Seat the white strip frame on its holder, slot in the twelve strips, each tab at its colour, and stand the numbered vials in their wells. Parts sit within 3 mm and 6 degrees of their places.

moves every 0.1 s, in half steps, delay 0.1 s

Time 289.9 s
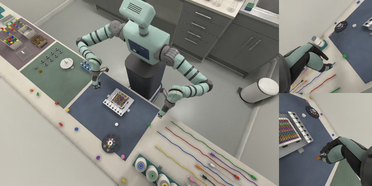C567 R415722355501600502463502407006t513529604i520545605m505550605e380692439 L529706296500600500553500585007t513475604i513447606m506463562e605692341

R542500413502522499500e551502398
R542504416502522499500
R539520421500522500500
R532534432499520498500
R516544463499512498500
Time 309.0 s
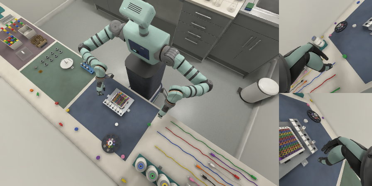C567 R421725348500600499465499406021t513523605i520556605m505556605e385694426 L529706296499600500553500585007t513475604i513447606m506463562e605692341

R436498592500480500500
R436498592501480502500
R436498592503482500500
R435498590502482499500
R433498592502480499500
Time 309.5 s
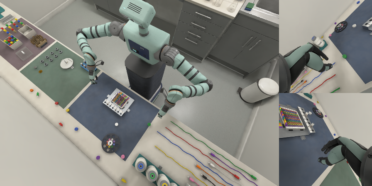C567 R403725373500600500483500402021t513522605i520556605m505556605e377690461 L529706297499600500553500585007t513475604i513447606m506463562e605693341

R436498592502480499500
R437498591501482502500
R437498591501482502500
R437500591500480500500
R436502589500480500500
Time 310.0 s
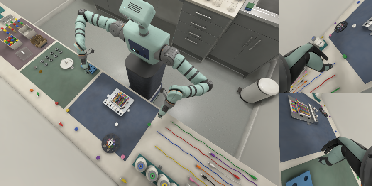C567 R386725398501600500501500400021t513522605i520556605m505556605e384671492 L529706297499600500553500585007t513475604i513447606m506463562e605692341

R441506580501482502500
R456514563501484502500
R470518543500488500500
R485512523
R498504510
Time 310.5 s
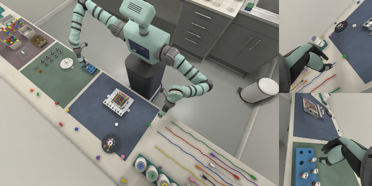C567 R373729415500600500515499401021t513522605i520556605m505556605e392651497 L529706297500600500553500585007t513475604i513447606m506463562e605692341

hold
hold
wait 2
R501498502
hold
hold
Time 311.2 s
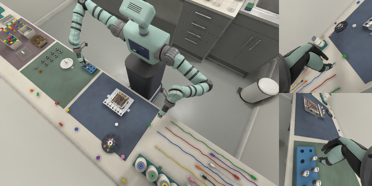C567 R373729415500600500515500401021t513522605i520556605m505556605e392651497 L529706297500600500553500585007t513475604i513447606m506463562e605692341

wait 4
R503498500
hold
hold
R503496503
hold
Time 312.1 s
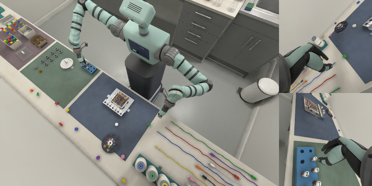C567 R373729415500600500515500401021t513522605i520556605m505556605e392651497 L529706297500600500553500585007t513475604i513447606m506463562e605692341

hold
R503506503
R503518503
R503536503
R501548504501498502500
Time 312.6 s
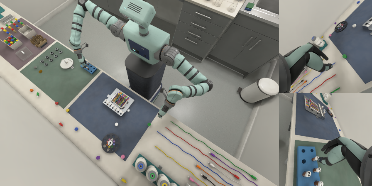C567 R374733415500600500515500401021t513522605i520556605m505556605e392653497 L529706297500600500553500585007t513475604i513447606m506463562e605692341

R500542503
R501528502
R501514502
hold
hold
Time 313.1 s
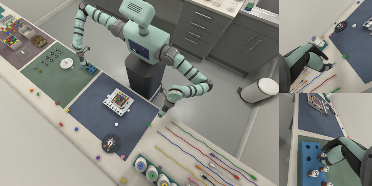C567 R374742415500600501516501401021t513522605i520556605m505556605e389663498 L529706297500600500553500585007t513475604i513447606m506463562e605692341

hold
Rt500506500i500495500m500494500
hold
Rt500506500i500494500m500494500
Rt500505500i500494500m500494500
Rt500502500i500494500m500498500
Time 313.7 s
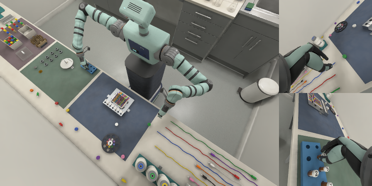C567 R374742415500600501516501401010t513528605i520550606m505551606e389663498 L529706297500600500553500585007t513475604i513447606m506463562e605692341

Rt500500499i500494499m500500499
Rt500502499i499495500m500498499
Rt500507498i499499499m500495498
hold
hold
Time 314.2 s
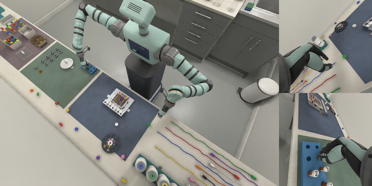C567 R374742415500600501516501401006t513528605i520544605m506550606e389663498 L529706297500600500553500585007t513475604i513447606m506463562e605692341

hold
Ri500499500
R503492503t500505499
R503486503
R501482502
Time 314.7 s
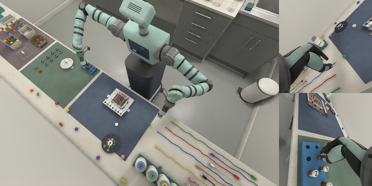C567 R374741416500600501516501401006t513529605i520545605m506550606e389662498 L529706297500600500553500585007t513475604i513447606m506463562e605692341

R503478500
R501466502
R501450502
R501448502
R501460502
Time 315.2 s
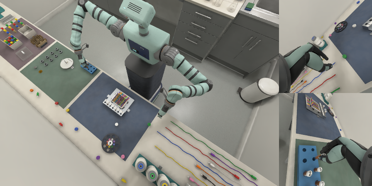C567 R374732415500600501516501401006t513529605i520545605m506550606e391654497 L529706297500600500553500585007t513475604i513447606m506463562e605692341

R501474502
hold
R500496503
hold
hold
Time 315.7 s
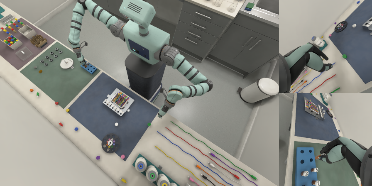C567 R374728415500600501516501401006t513529605i520545605m506550606e393649497 L529706297500600500553500585007t513475604i513447606m506463562e605692341

R507486496500502500500
R514474486500506500500
R533474462500508500500
R552478441499512498500
R558486432499516498500
